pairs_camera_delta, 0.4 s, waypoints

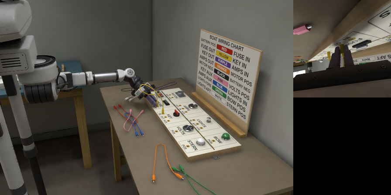R 51 31 1436, 69 72 -5, 46 -39 80, 11. Base. Camera 700, -1 -90 -43

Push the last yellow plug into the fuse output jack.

position x=+0 y=+1 z=+0 rotation rx=+0.1 ry=-0.1 rz=+0.3 grip=+12 | base forward=+0 left=+0 turn_left=+0.0
